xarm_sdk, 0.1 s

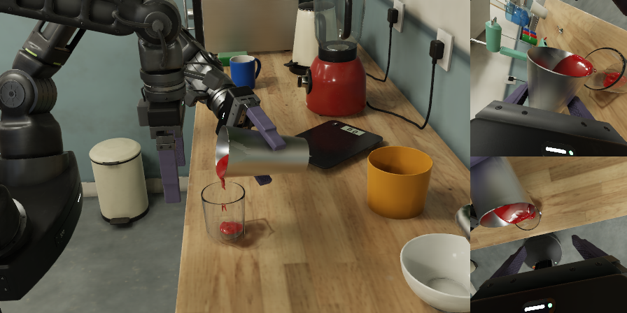R 434 -199 158, 0 0 -100, 0 -100 0, 110. L 596 -150 149, 44 -81 -39, -27 29 -92, 78. Camera 535 -975 590, 0 89 -46, 100 -3 -5
right.set_servo_cartesian([434.0, -198.7, 157.6, -180.0, 0.1, 0.0])
right.set_gripper_position(850)
left.set_servo_cartesian([596.1, -149.5, 149.2, -112.9, -5.2, -149.4])
left.set_gripper_position(605)

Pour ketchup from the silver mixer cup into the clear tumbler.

right.set_servo_cartesian([433.9, -198.7, 157.6, -180.0, 0.1, 0.0])
left.set_servo_cartesian([595.8, -150.3, 150.3, -112.8, -4.6, -149.4])
left.set_gripper_position(528)
